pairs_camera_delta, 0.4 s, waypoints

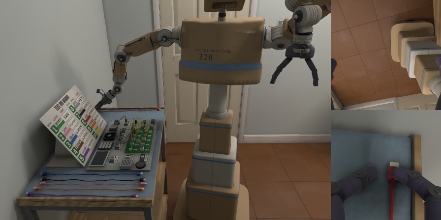R -481 -3 1733, -75 60 28, -4 -46 89, 18, tips 0 -19 146, 0 15 144. L 486 -108 965, 4 89 45, -96 -8 26, 126, tips 0 75 146, 0 -74 147. Base. Camera 772, -5 -89 -45

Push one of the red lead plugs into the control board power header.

R: position x=-4 y=-20 z=-1 rotation rx=-0.6 ry=+0.5 rz=-0.8 grip=+16 thumb thumb_x=+0 thumb_y=+0 thumb_z=+0 index index_x=+0 index_y=+13 index_z=+6 | L: position x=-5 y=-2 z=+1 rotation rx=-0.1 ry=+0.1 rz=-0.2 | base forward=+0 left=+0 turn_left=+0.0
